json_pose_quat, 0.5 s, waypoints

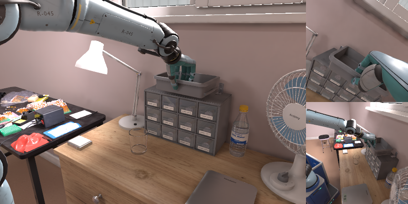R 744 436 290, 14 26 -96, 67 69 29, 0, tips 19 43 147, 26 58 149, 5 57 148, -15 57 145, -32 59 130. Camera 490 -353 518, 18 92 -35, 98 -19 0
{"arm": {"position": [0.744, 0.436, 0.290], "rotation": [0.018, 0.367, 0.918, 0.149], "gripper": 0.000, "thumb": [0.019, 0.043, 0.147], "index": [0.026, 0.058, 0.149], "middle": [0.005, 0.057, 0.148], "ring": [-0.015, 0.057, 0.145], "little": [-0.032, 0.059, 0.130]}}

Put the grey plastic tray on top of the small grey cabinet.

{"arm": {"position": [0.750, 0.442, 0.288], "rotation": [0.013, 0.343, 0.927, 0.153], "thumb": [0.021, 0.078, 0.131], "index": [0.023, 0.034, 0.137], "middle": [0.006, 0.048, 0.143], "ring": [-0.014, 0.055, 0.144]}}
